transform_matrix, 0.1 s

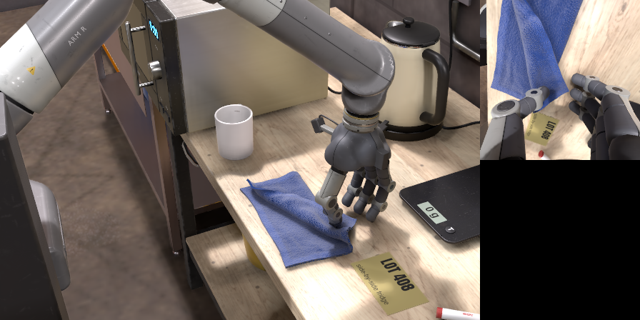R 88 -607 937, -3 9 -100, 35 -93 -9, 39, tips 0 -32 176, 30 30 178, 0 30 178, -30 30 178. Camera -773 -164 1729, 79 -22 -58, -31 -95 -5
matrix: 0.937 0.348 -0.030 0.088 0.350 -0.933 0.088 -0.607 0.002 -0.093 -0.996 0.937; gripper: 0.039; thumb: 0.000 -0.032 0.176; index: 0.030 0.030 0.178; middle: 0.000 0.030 0.178; ring: -0.030 0.030 0.178

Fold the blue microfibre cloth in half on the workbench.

matrix: 0.937 0.348 -0.029 0.088 0.349 -0.933 0.083 -0.607 0.002 -0.088 -0.996 0.927
